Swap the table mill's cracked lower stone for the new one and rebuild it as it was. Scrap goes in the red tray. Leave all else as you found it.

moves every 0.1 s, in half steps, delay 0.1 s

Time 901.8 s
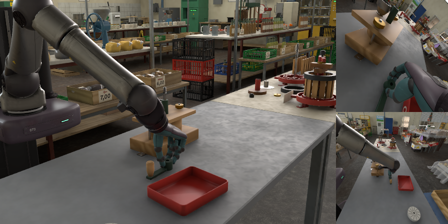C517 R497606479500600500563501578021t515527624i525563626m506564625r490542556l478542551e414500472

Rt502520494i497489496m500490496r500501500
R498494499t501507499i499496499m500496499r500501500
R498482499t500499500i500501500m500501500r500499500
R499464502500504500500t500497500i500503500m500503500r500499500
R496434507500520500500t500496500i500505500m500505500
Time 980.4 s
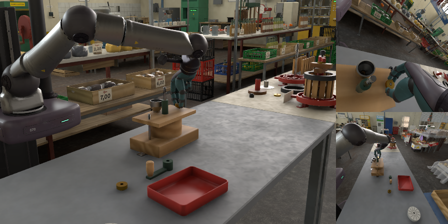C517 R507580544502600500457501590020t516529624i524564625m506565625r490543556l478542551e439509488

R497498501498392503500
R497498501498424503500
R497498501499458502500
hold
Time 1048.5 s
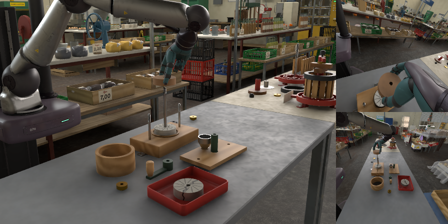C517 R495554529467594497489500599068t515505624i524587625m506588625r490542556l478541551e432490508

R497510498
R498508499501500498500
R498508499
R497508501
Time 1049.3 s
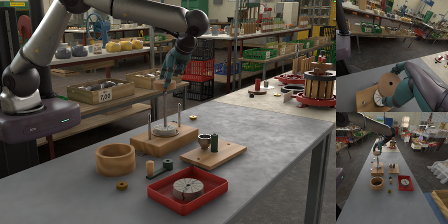C517 R495558529468595497489500599068t515505624i524587625m506588625r490542556l478541551e432490508

hold
hold
R497508498
R497522498
R497548498
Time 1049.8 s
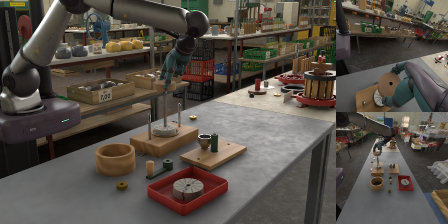C517 R495559529469595497489500599068t515505624i524587625m506588625r490542556l478541551e432491508

R497568501
R497584501e523522500
R497588501
R497590501
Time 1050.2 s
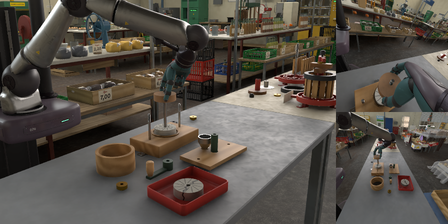C517 R495570529468595497489500599068t515505624i524587625m506588625r490542556l478541551e435493507

R497588501
R497576498
R497560498
R497540498
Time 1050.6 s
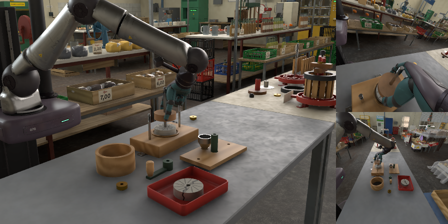C517 R495586529468595497489500599068t515504624i524587625m506588625r490542556l478541551e440498506

R497524501
R497510501
hold
hold
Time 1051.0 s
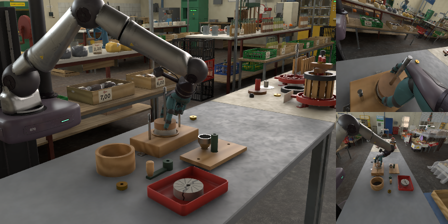C517 R495592529468595497489500599068t515504624i524587625m506588625r490542556l478541551e441501505

Rt501518499i500490499m500492499
R498496499t500506500i500497500m500497500
R498484499t500499500i500501500m500501500
R498466499t500497500i500503500m500503500
R497434501t500496500i500505500m500505500
R496408500t500487499i499513500m500515500r500500503l500500503
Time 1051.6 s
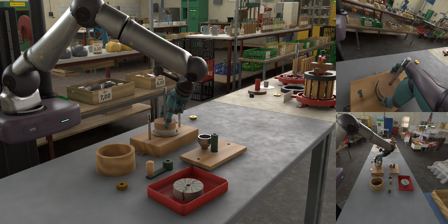C517 R495590529469595497489500599072t515502624i524589625m506589625r490542556l478541551e441500505

R493384496t500489500i499510501m500512500r500499504l500499503
R488372488t500494500i500507500r500498507l501498506
R473370468501502503500i500502500r500500504l500499504e455456506
R455384443499504506500r500500504l500500503
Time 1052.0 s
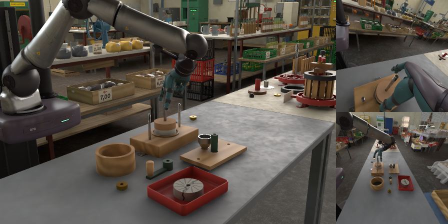C517 R495572528469595497489500599096t515490624i523602626m506602625r490541560l478540554e435493506

R435416414498508508500r500500502l500500502
R420452396499508509500r500500502
R411494384501510510500r500500502
R409524383501508510500r500499501l501500501
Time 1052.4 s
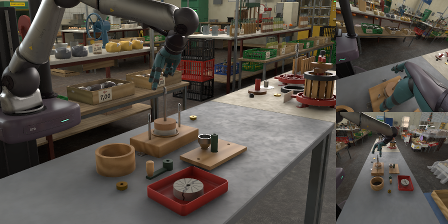C517 R485555515465594497493500600096t515491624i523602626m506603625r490541564l478540558e424485505

R413552388499508509500r500499501
R418570395499508509500
R425588404499508509500
R435602414500506507500e508526458
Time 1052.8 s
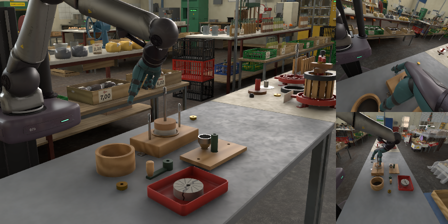C517 R469563495460592500499500600096t515491624i523602626m506603625r490540566l479539559e418484498

R448612432499504506500
R461610451
R476590474
R488562488
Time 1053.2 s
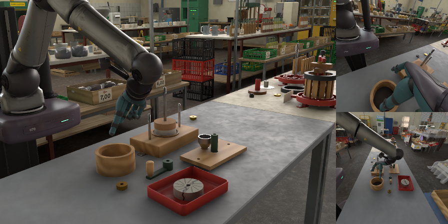C517 R460582482456590501502499600096t515491624i523602626m506603625r490540566l479539559e421490490

R495532497
hold
hold
hold
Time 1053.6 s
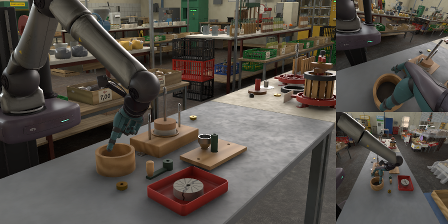C517 R458590481456590501502500600096t515491624i523602626m506603625r490540566l479539559e423493487

hold
Rt500496499i500506498m500502499r500500501
Rt500488495i499515493m499510496r499502515l500499507
Rt500480489i498521488m498516492r497524542l499505528
Rt500479485i498520486m498522486r496565544l494538545
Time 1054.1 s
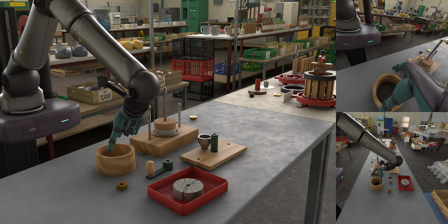C517 R458590481456590501502500600096t515483621i523610622m506609623r490540576l479538564e423493487

Rt500485487i499516486m499515489r498587519l490579522
Rt498492493m499511491l491575497
Rt500497497l495545479
Rr501508495l500514487
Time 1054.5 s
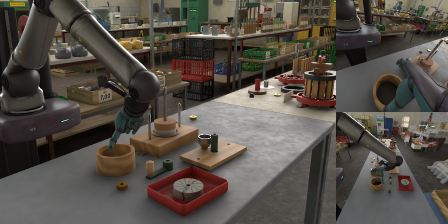C517 R458590481456590501502500600096t514464607i521629608m504629609r487627607l469616593e423493487

R497502501t501504503i500494505m500494505r501494505l503497503
R497510501t501512510i500488510m500488510r500488510l504492508
R497522501i500489509m500489509l502495505
R497538501t500507506i499500500m500501500r500496503l501498501
